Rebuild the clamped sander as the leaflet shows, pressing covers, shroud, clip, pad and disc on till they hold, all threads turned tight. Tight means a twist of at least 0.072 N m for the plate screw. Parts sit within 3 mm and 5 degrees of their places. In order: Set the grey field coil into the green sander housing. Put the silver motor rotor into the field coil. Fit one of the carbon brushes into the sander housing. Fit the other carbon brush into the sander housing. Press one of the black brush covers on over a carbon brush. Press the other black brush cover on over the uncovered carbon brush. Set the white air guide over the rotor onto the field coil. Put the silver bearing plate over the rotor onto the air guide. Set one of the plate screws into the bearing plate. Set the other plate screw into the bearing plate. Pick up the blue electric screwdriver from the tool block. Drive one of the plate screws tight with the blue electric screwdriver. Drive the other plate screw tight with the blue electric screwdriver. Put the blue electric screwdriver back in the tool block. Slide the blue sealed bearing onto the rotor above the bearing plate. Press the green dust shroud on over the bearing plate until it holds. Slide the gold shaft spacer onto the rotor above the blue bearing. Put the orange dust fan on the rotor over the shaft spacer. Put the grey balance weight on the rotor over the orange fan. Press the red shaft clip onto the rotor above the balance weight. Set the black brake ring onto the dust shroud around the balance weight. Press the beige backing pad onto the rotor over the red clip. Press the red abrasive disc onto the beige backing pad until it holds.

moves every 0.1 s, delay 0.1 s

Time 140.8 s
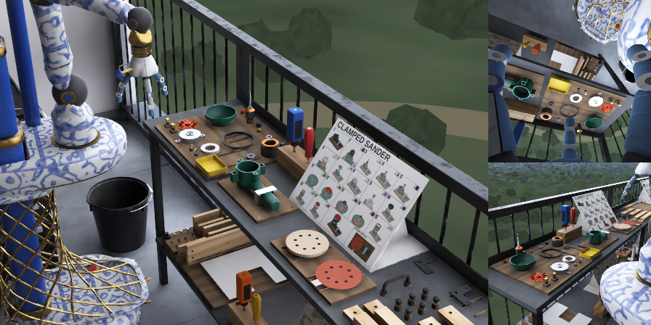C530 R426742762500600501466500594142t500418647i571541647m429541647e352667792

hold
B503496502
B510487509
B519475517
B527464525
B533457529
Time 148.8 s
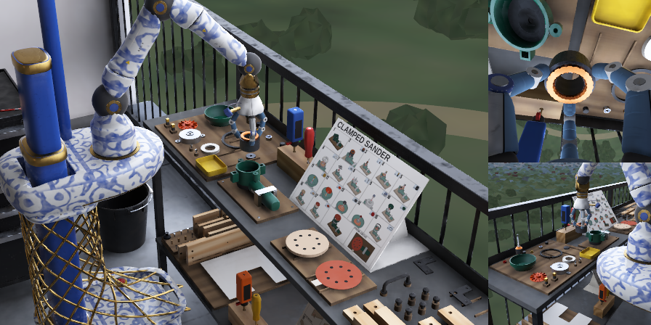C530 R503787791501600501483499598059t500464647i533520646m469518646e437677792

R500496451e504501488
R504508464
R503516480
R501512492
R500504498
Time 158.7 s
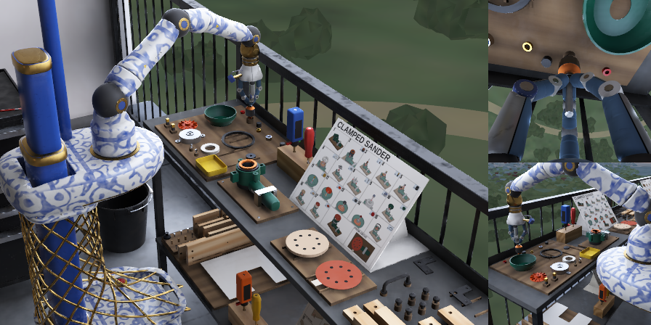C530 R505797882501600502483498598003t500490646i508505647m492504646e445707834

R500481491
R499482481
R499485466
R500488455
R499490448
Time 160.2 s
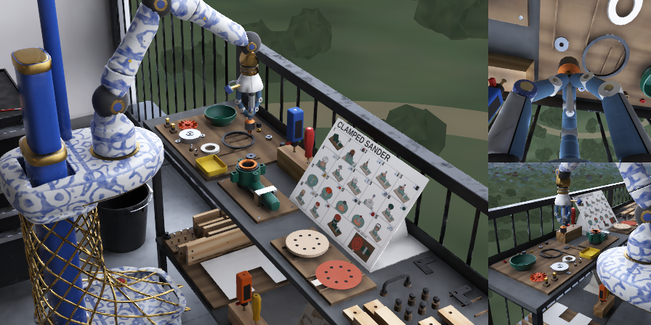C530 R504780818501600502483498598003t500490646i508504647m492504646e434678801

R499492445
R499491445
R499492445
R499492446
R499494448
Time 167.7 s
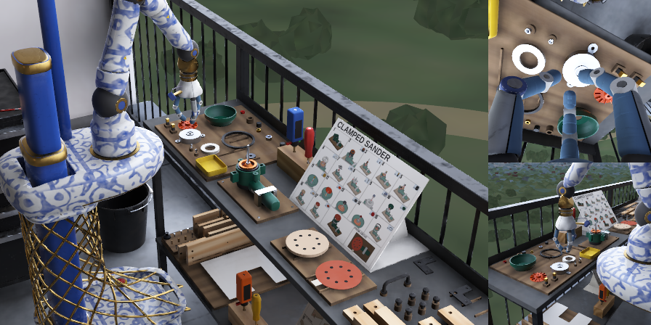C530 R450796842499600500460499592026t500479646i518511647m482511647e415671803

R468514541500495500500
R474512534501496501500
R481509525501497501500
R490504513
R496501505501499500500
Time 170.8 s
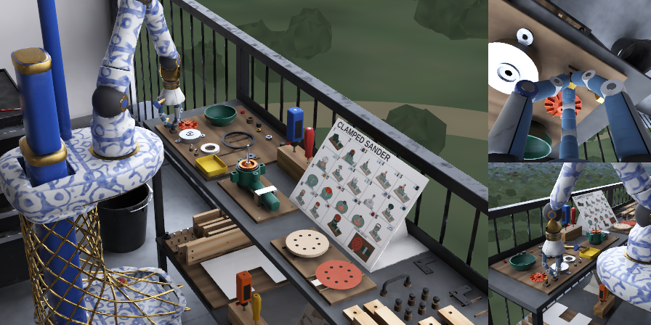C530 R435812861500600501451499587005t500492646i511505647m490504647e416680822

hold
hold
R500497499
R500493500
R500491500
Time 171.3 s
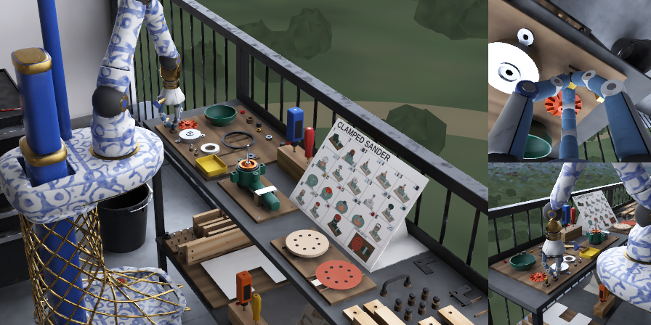C530 R435811861500600501451499587005t500492646i511505647m490505647e416680822

R501491499
R503488493
R507485486
R514485475501500500500m512497494
R520487465
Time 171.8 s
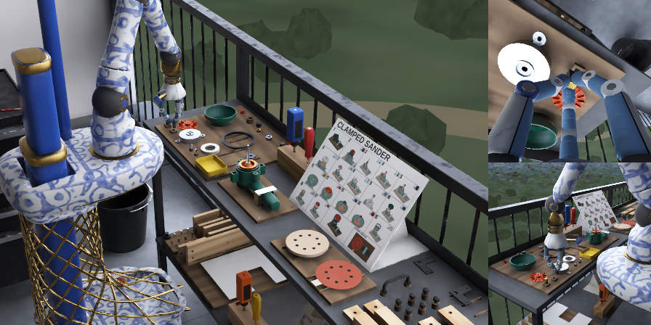C530 R437805857500600501451499587005t500492646i511505647m490505647e415676816

R525488459
R529490457500500501500
R533491458
R535491459
R535492460500501500500
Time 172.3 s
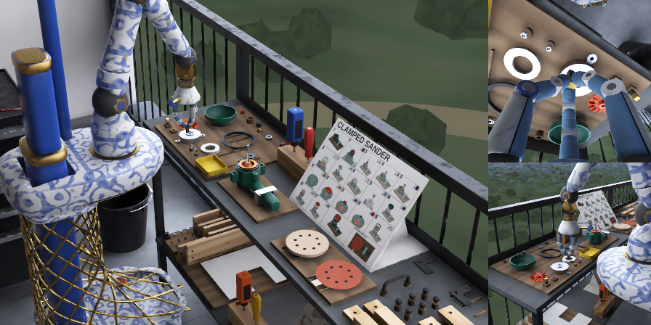C530 R452799836499600503451497587005t500492646i511505647m490505647e417671802

R537493461
R538493462t500504498i488497495
R538493463e511503493
R538493463500500500500e513504494
R539493463
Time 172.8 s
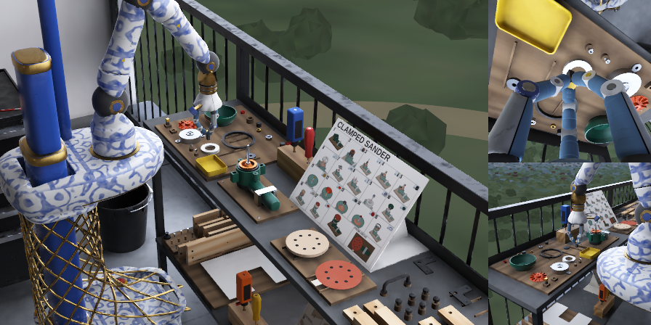C530 R471795816498600503452496588005t500492646i511506647m490505647e422671794

R539493463
R539493463499500500500
R538493463
R539493463500500500500
R539494463
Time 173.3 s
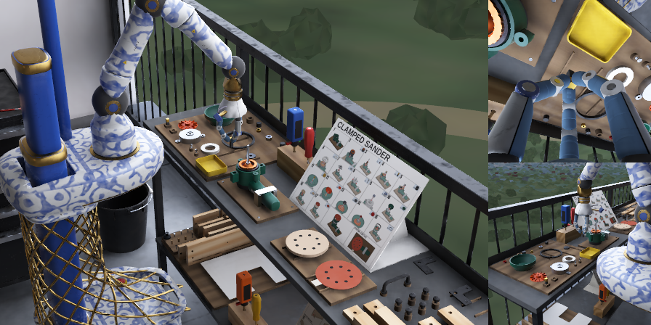C530 R492792797498600504452496587005t500492646i511506647m490505647e432675790

R538495463
R538498464500500500500
R537502465
R528510473t500503498i487497493m512498494
R518515483
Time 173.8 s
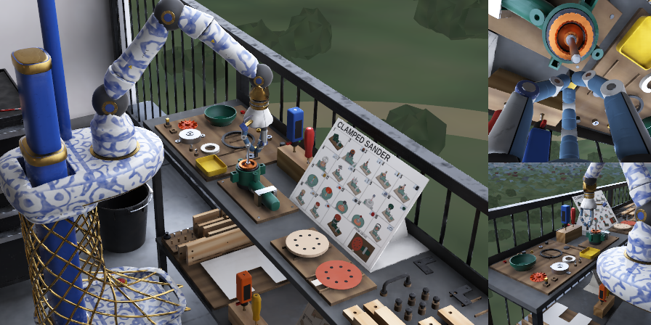C530 R512791778497600505452494587005t500492646i511506647m490505647e446682784

R508511493
Ri488497494
hold
hold
R500500500
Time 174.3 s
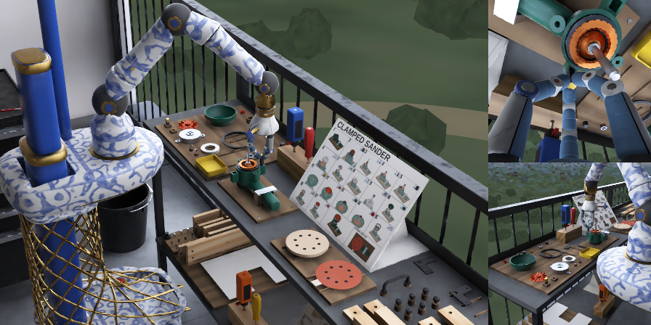C530 R515795775497600504452495587005t500492646i511505647m490505647e451686782

R499501501501500500500
Rt500503499
R499501501i487498494
hold
hold
R500501500
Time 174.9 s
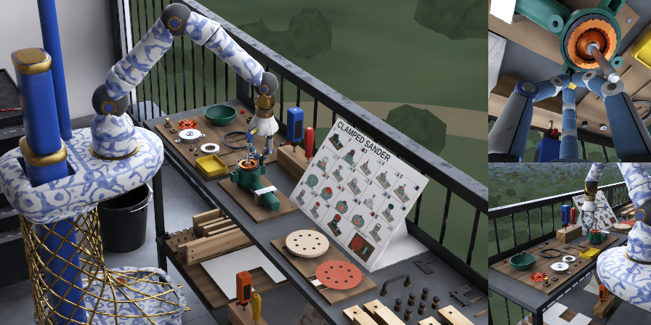C530 R514795775497600505452494587005t500492646i511506647m490505647e451686782

R500502500
R500502500
R500502500i488497494
hold
R500503500e502502504
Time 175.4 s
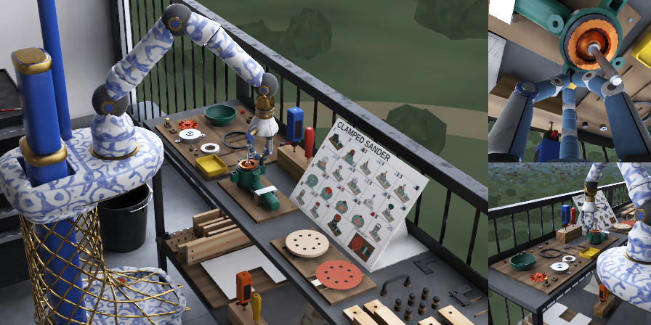C530 R514796775497600505452494587005t500492646i511506647m490505647e451686782

R500500500e500500500
hold
hold
hold
hold
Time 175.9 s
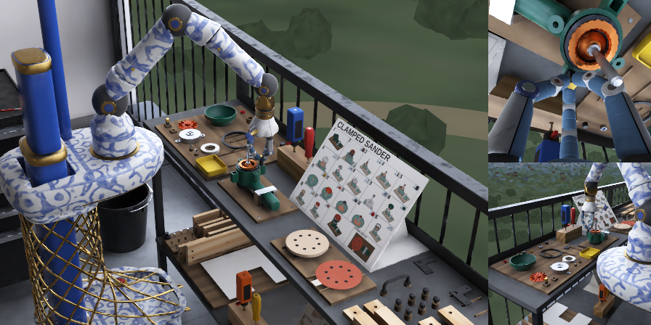C530 R514796775497600505452494587005t500492646i511506647m490505647e451686782

hold
hold
R500500501
R500500502
Rm512498495
R501500501
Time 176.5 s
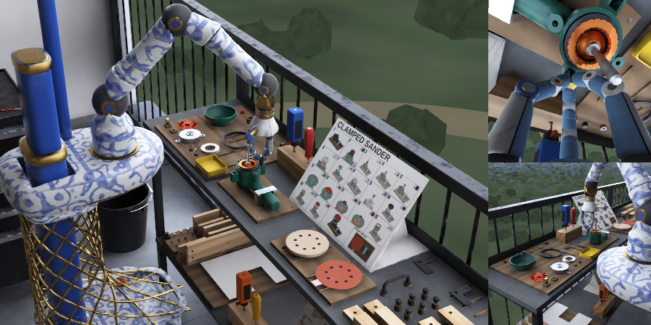C530 R514796776497600505452494587005t500492646i511506647m490505647e451686782

hold
hold
R499501500
R499502499
hold
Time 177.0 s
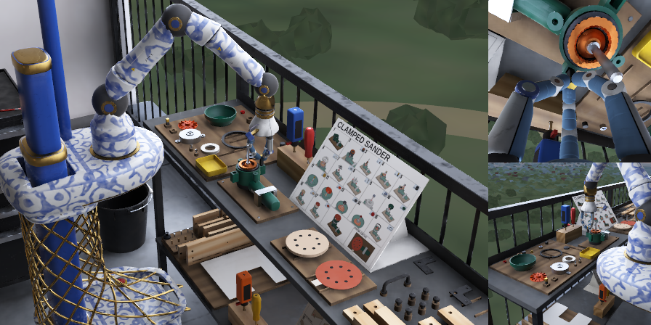C530 R514796776497600505452494587005t500492646i511506647m490505647e451686782

R500500500
hold
hold
hold
hold
hold
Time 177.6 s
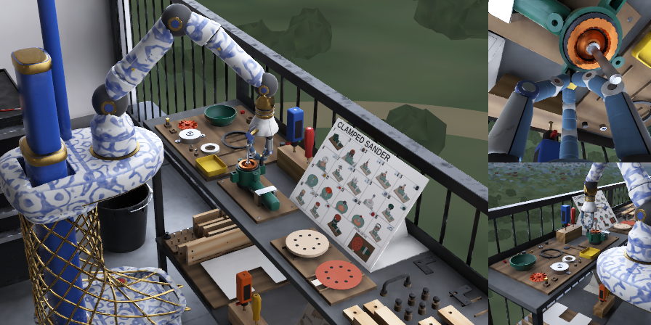C530 R514796776497600505452494587005t500492646i511506647m490505647e451686782

R500498500
R500496500
R500496500
Rm513498494
hold
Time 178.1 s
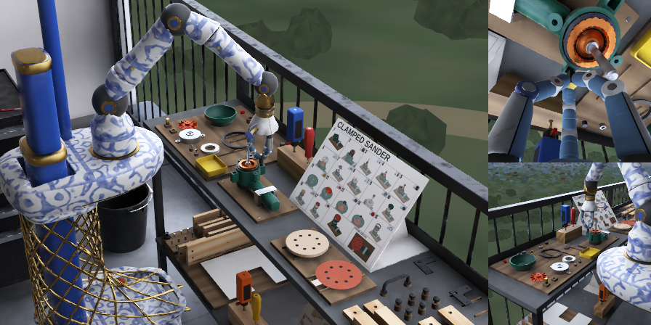C530 R514795776497600505452494587005t500492646i511506647m490505647e451686782

hold
hold
R501501498
hold
hold
hold
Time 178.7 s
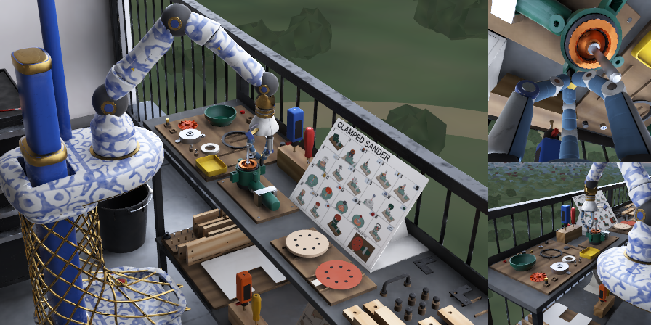C530 R515795775497600505452494587005t500492646i511506647m490505647e451686782

R500501500
R500502500
R500502500
hold
R500501500
R500503500
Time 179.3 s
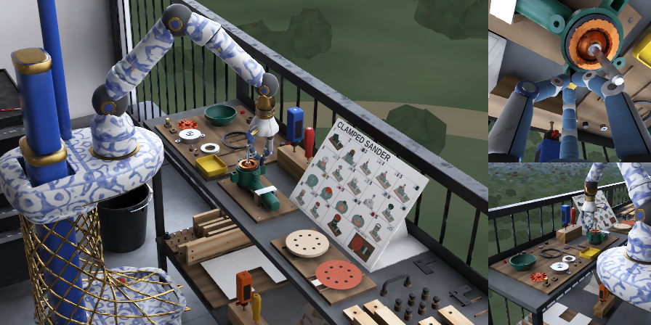C530 R515796775497600505452494587005t500492646i511506647m490505647e451686782

R499504500
R500499500
Ri488497495
hold
hold
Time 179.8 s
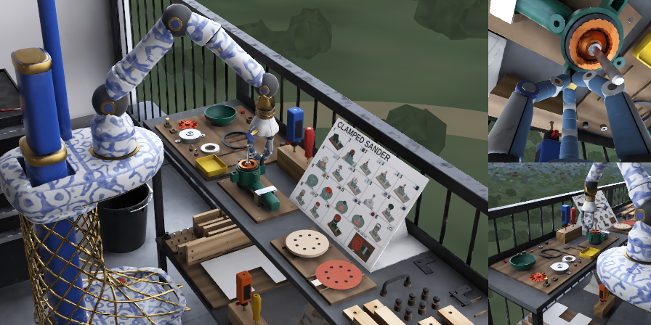C530 R515796775497600505452494587005t500492646i511506647m490506647e451686782

hold
Ri487497494
hold
R499500500
hold
R498500500
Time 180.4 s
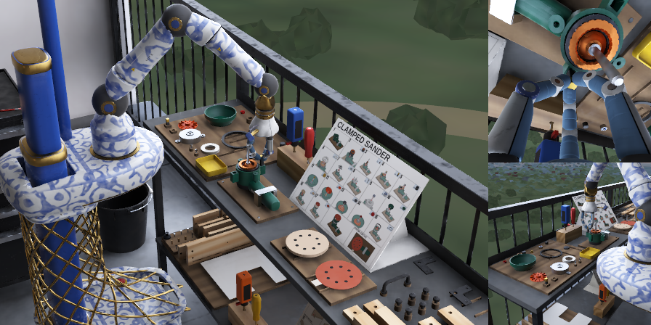C530 R514796775497600505452494587005t500492646i511506647m490506647e451686782

hold
R499500501
hold
R501501500
hold
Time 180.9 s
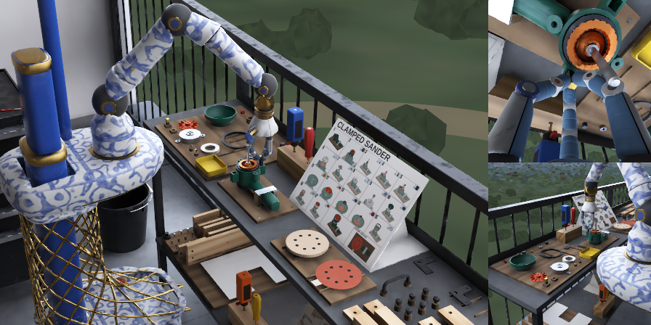C530 R514796775497600505452494587005t500492646i511506647m490506647e451686782

hold
R500501500
R500503500
R500505500
R500505500
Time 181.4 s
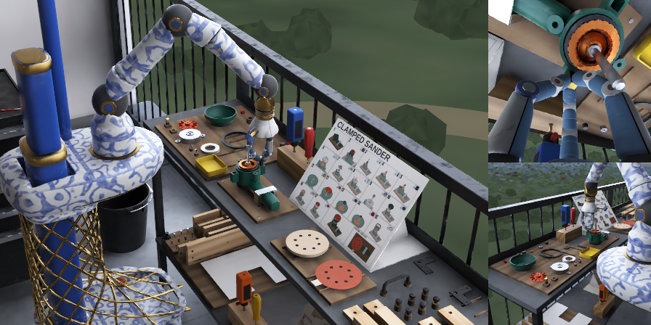C530 R514797775497600505452494587005t500492646i511506647m490506647e452687782

R500504500
hold
R500501500
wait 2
Rt500502499i491498496m509498496
Rt500501500i497499499m503499499
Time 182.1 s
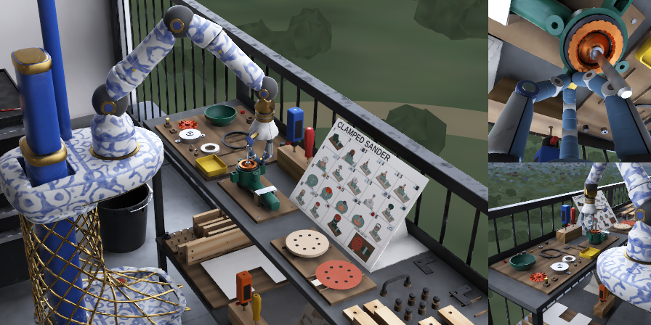C530 R514799775497600505452494587005t500492646i511506647m490506647e452687782

Rt500499500i501500500m499500500
Rt500498500i501501500m499501500
Rt500498500i502501500m499501500
Rt500497500i502502500m499502500
Rt500493500i506504500m495504499
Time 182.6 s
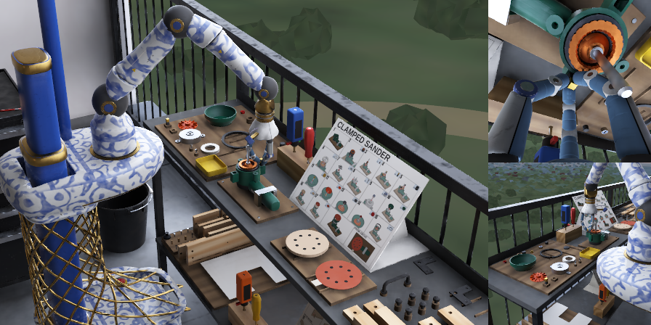C530 R514799775497600505452494587010t500490646i513507647m488506648e452687782

Rt500492500i507505500m495504499
Ri507504499m496502499
Ri507503500m499501500
Rt500498500
Ri506502502
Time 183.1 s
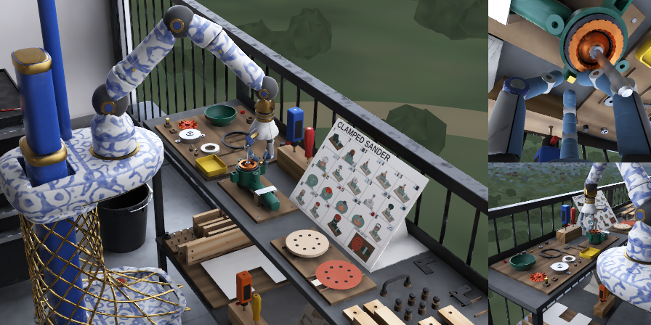C530 R515799775497600505452494587023t500481646i516511645m483510647e452687782

R499499499i506502502
R499495499
R499490499i506501503
R500485500i506500503
R500483500i500499501
R500489500i495498499
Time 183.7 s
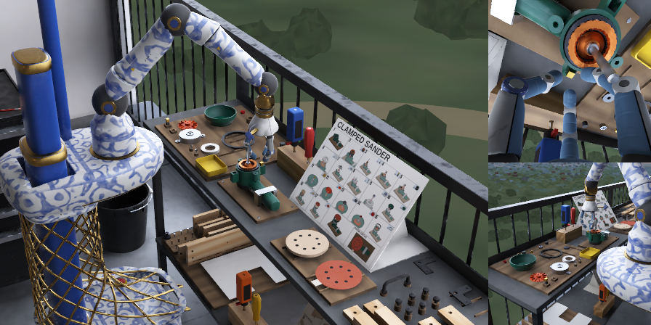C530 R514794775497600505452494587027t500481646i522512648m484510647e451686781

hold
Ri496498499
hold
R498500503t500498500i501500500m498501500
R488501514
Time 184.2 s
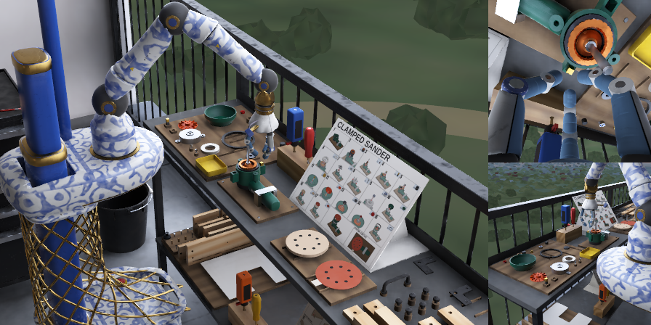C530 R514792775497600505452494587023t500481646i517510647m484510647e449685781

R478502526i501501500
R469503535m499500500
R466504539499501500500
R465504541
R464504541500500500500
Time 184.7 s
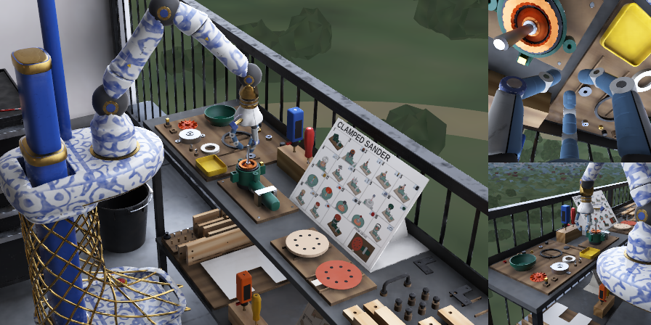C530 R501794791498600504452495588026t500479646i518511647m482511647e442679787

R464504541
R464504541500500500500
R465504541499500500500
R464504541
R464504541
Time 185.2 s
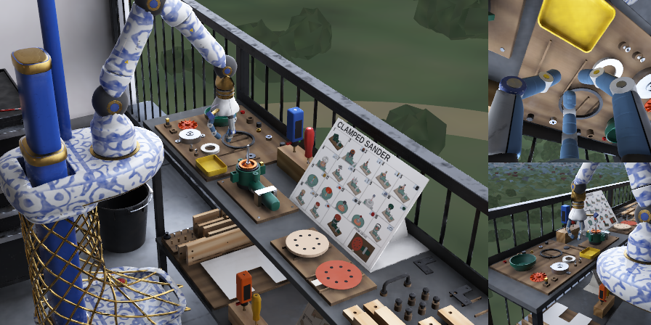C530 R481796812498600503452497588026t500479646i518511647m482511647e431675794

R464504541500500500500
R464504541
R464504541
R465504541500500500500e486500518
R465504541
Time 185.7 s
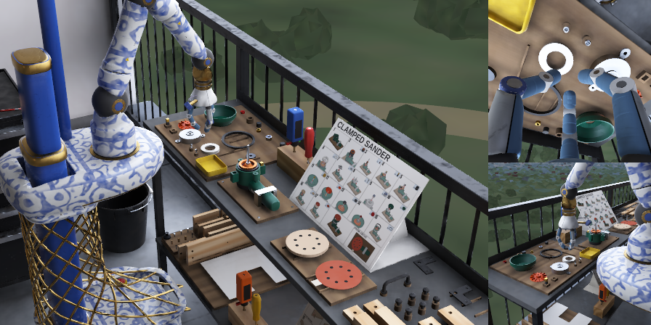C530 R462799834499600502452498588026t500479646i518511647m482511647e423673801

R464504541
R464504541500500500500
R464504541
R464504541
R465504540500500500500
